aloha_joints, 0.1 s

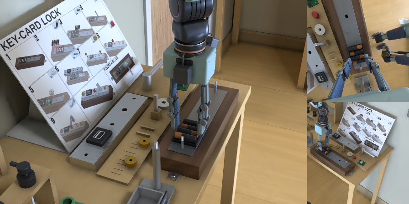R joints -8 31 -39 124 34 36 47, 385 -169 90, 0 0 -100, -98 20 0, 49. Torso joints 367. Base. Camera 282 591 668, 19 -80 -56, -98 -21 -3
[-0.137, 0.542, -0.681, 2.158, 0.586, 0.633, 0.814, 0.35, 0.367, 0.000, 0.000, 0.000]

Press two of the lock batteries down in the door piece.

[-0.152, 0.539, -0.682, 2.163, 0.584, 0.632, 0.828, 0.16, 0.367, 0.000, 0.000, 0.000]
